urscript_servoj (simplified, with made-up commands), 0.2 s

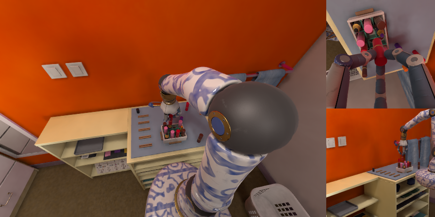R joints -19 1 -10 121 -11 50 57, 430 20 1035, 16 -12 -98, 73 -65 20, 18, tips 0 -17 146, 14 8 146, -15 9 146. Torso joints 527. Base. Camera 18 137 1551, 67 -12 -73, -18 -98 0
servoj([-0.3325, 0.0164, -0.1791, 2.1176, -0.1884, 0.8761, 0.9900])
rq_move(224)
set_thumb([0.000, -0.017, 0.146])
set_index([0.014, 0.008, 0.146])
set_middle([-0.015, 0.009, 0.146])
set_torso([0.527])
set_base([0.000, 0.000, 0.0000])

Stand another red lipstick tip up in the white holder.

servoj([-0.3297, 0.0109, -0.1816, 2.1534, -0.2012, 0.8680, 1.0268])
rq_move(250)
set_thumb([0.000, -0.006, 0.141])
set_index([0.000, 0.000, 0.138])
set_middle([-0.001, 0.001, 0.138])
